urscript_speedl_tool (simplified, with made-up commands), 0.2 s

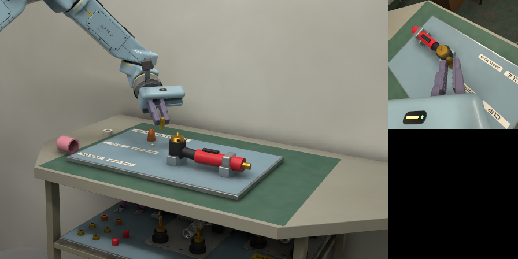R -66 340 1240, 31 51 -80, -93 1 -36, 11. Camera 443, 1 28 96, 100 -4 0

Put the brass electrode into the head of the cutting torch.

speedl(in_tool([0.094, -0.062, 0.095, 0.55, 1.05, -0.26]), a=5)
rq_move(255)
